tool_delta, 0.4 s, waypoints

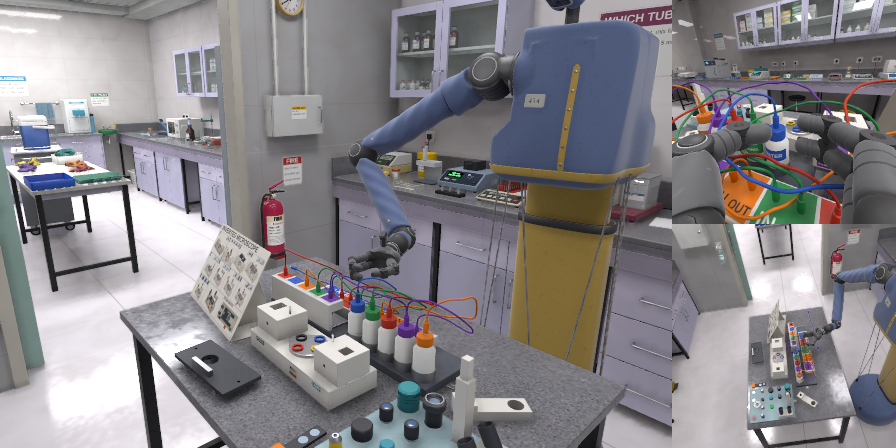R 84 506 1264, -46 5 -89, -88 9 46, 28, tips 0 -26 158, 15 24 160, -15 25 160. Base. Camera 690, 0 27 96, 100 1 0

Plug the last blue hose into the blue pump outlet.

R516481366542498496500t500500500i500501500m500500500 B500500500
